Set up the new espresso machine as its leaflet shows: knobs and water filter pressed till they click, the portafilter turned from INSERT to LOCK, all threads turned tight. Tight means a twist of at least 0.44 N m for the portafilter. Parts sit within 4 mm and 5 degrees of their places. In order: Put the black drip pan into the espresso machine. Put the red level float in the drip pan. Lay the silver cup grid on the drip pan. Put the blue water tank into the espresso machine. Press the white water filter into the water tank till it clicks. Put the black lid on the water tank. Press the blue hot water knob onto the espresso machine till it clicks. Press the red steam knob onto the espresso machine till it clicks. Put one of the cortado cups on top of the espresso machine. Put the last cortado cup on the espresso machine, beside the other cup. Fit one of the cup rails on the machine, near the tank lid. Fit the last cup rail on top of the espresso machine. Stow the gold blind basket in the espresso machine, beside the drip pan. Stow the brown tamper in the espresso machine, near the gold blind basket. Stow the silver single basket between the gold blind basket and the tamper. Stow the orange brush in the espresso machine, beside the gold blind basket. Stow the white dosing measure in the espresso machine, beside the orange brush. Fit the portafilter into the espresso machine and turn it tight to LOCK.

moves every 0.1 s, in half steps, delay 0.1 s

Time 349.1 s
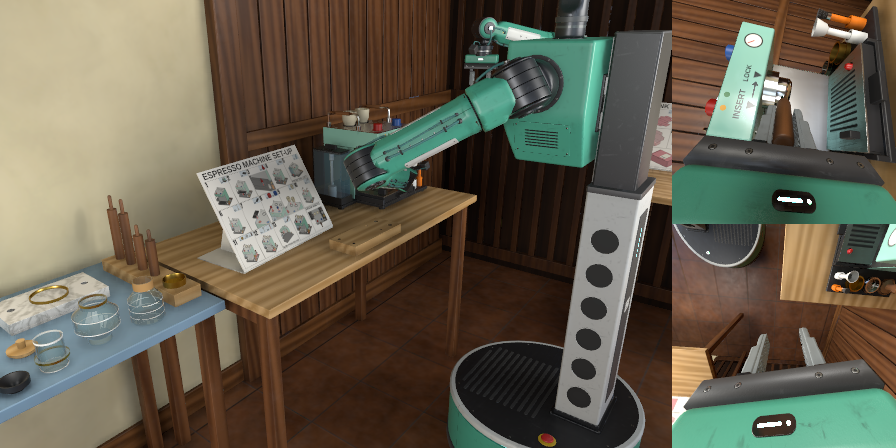C520 R625555742500600500408500540043e715522754 L544611713486500599502600500024e518580577

L528494506506472501500
L528494506506472501500e533534543
L527494508506472501500
L525494507506474501500
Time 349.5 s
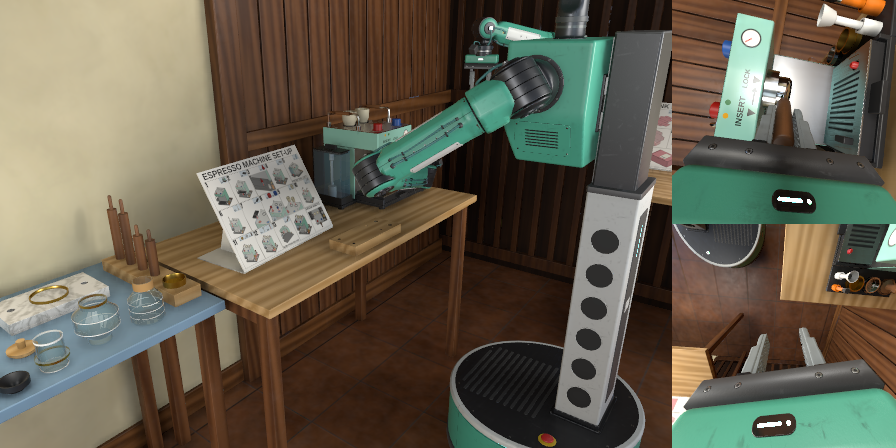C520 R625555742500600500408500540043e715522754 L549611715461501592501600500024e526588587

L525494509506474501500
L525494511506472501500
L525494511504472501500
L523494511504474502500
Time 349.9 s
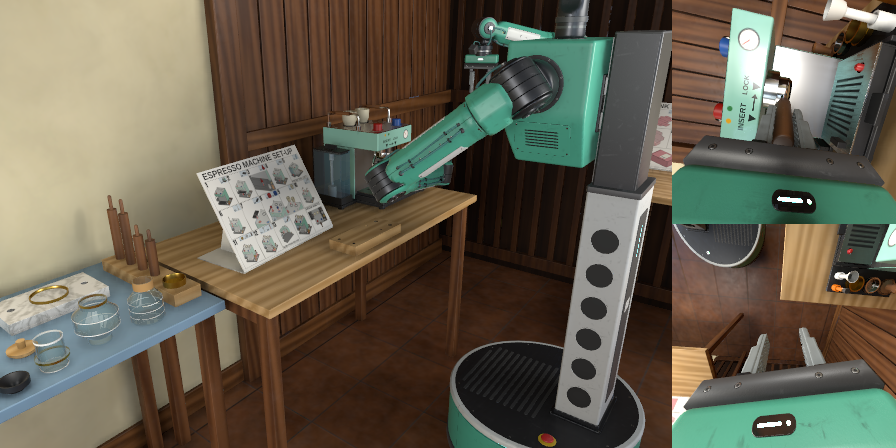C520 R625555742500600500408500540043e715522754 L553610717445501583501600500024e533594594

L523494513504474502500e552520553
L524494515504472502500e557516558
L522494515504474502500
L519496512504480502500
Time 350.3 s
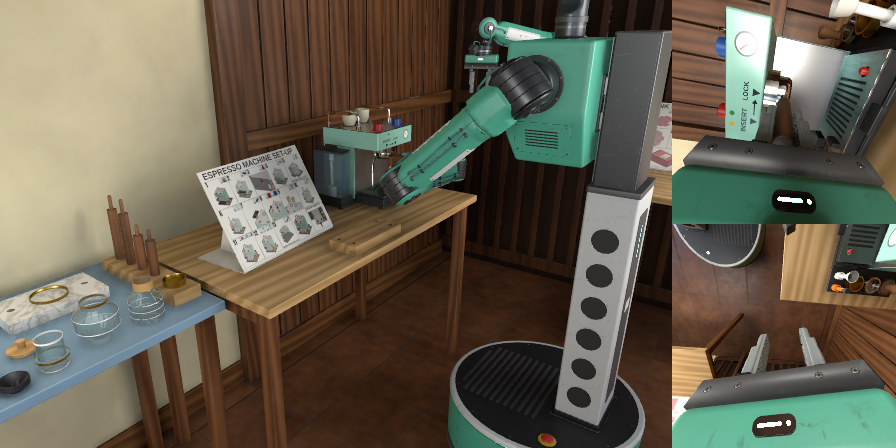C520 R625555742500600500408500540043e715522754 L557610720428501570501600500024e545599605

L515496510504486502500
L510496503
L508496499504500502500
L508496501504500502500
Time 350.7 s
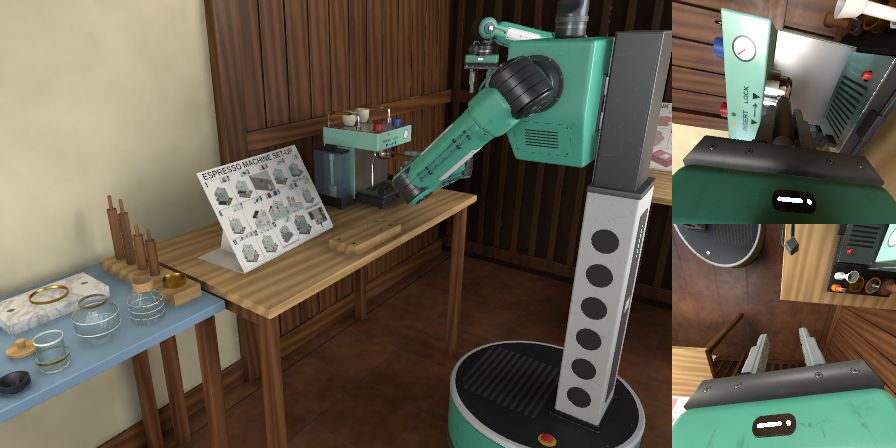C520 R625555742500600500408500539043e715522754 L559610722420501560501600500024e552601612

hold
hold
L502496498502500500500
hold
hold
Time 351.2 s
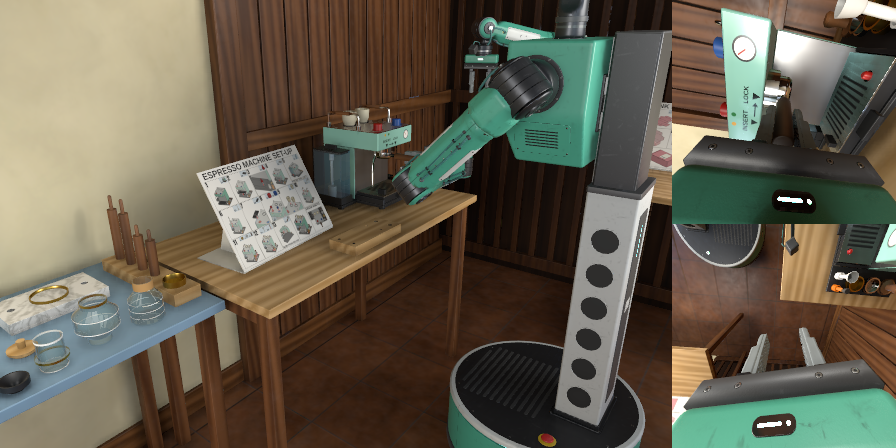C520 R625555742500600500408500540043e715522754 L559610722420501560501600500024e552601611

hold
L501496496
hold
hold
hold
